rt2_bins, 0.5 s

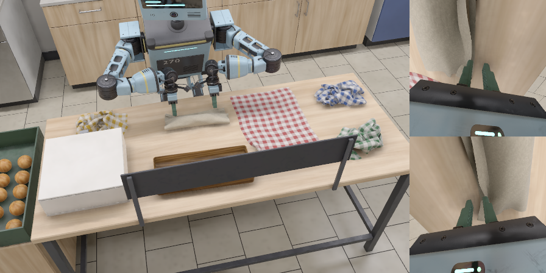R 379 -83 24, 26 0 -97, 96 -7 25, 22. L 366 136 23, 26 1 -97, -96 7 -26, 22. Base. Camera 1912 -170 1386, -69 11 -71, 19 98 -3

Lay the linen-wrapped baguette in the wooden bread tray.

0 119 128 143 129 133 128 203 121 130 142 129 133 128 205 128 128 128
